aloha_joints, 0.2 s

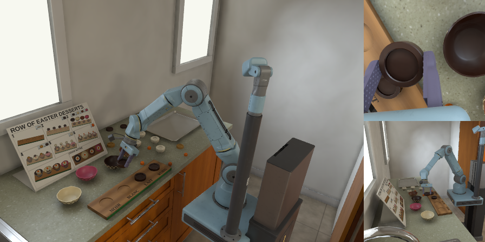R joints -26 28 -2 107 35 42 79, 518 293 95, 10 49 -87, 98 -19 1, 55. Torso joints 511. Base. Camera -422 1034 884, 56 -71 -43, -76 -64 7
[-0.453, 0.490, -0.037, 1.861, 0.607, 0.729, 1.371, 0.76, 0.511, 0.000, 0.000, 0.000]

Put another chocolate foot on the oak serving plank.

[-0.494, 0.475, 0.021, 1.915, 0.614, 0.711, 1.317, 0.72, 0.511, 0.000, 0.000, 0.000]
